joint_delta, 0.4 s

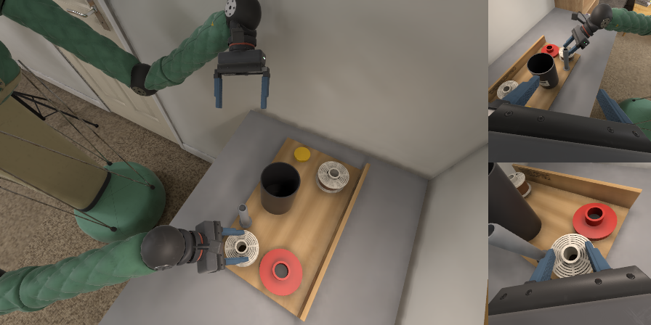R joints 30 24 -29 91 -149 58 4, 937 -178 81, 67 29 -68, 41 -91 1, 57. L joints 36 7 -2 93 -120 105 -65, 867 128 277, 14 -77 -62, -98 -3 -18, 110. Torso joints 791. Camera 1010 -261 719, -18 45 -88, 96 26 -6

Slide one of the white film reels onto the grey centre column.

R500500500500502501500460
